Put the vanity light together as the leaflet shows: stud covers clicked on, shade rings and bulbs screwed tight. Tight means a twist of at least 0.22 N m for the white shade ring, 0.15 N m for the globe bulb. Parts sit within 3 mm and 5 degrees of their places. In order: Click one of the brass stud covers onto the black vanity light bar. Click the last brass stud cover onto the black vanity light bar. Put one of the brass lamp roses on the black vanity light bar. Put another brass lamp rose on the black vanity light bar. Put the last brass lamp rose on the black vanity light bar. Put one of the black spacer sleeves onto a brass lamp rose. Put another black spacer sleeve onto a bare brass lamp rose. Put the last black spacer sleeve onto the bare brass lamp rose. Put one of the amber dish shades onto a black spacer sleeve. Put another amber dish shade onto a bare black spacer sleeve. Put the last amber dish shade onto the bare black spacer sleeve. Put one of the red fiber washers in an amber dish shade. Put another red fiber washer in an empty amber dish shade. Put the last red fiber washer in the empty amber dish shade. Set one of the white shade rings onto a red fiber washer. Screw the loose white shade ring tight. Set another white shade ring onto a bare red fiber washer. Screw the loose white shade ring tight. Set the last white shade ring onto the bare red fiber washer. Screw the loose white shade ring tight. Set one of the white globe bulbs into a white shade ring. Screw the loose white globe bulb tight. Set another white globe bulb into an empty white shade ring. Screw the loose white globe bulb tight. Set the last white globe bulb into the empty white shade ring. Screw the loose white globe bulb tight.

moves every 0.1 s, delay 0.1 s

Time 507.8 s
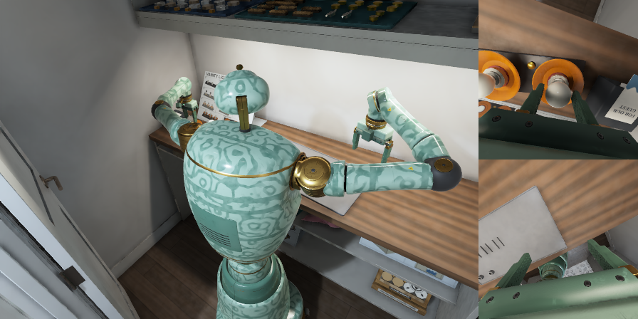C539 R599677456499600498556499417110e615639388 L407713609499600500416499555054e394654538

L499498499500448500500
L499499499499444500500
L500500500499444500500
L501500500499444500500
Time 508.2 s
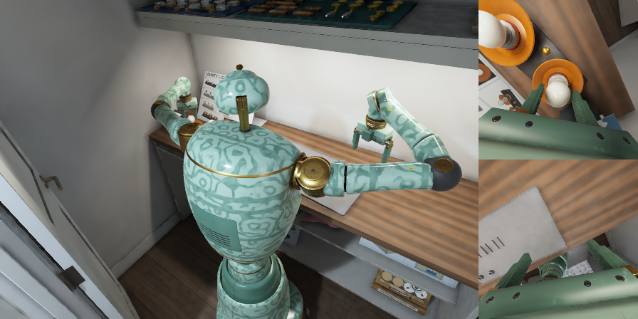C539 R599677456499600498556499417110e615639388 L407712609500600500401500483054e394653537

L500499499500444500500e498495500
L499499499500444500500
L499499499499444500500
L500500500498444500500
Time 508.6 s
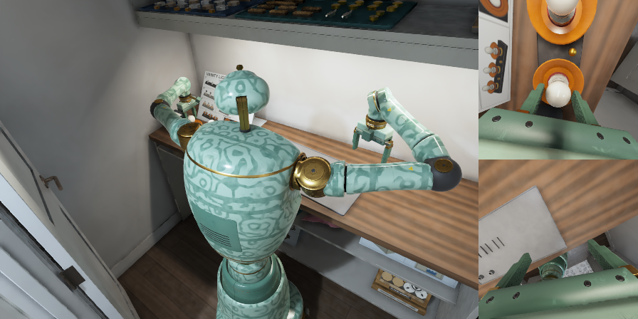C539 R599677456499600498556499417110e615639388 L407712609500600501446501416054e394652537

L500500500499445501500
L500500500499445501500
L500499499499444500500
L500499499499444500500e501495501
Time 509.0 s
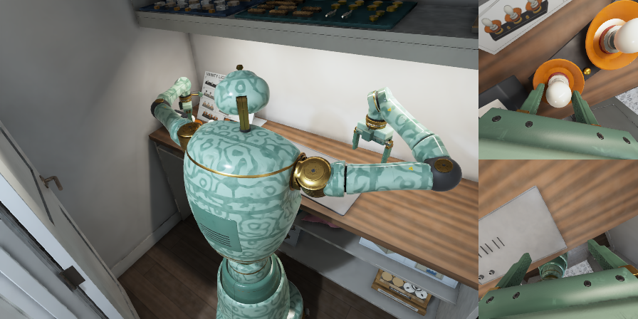C539 R599677456499600498556499417110e615639388 L407712609500600500525500403054e394652538

L500500499499444500500
L500499500500444500500
L500500499499444500500
L499500499499445500500
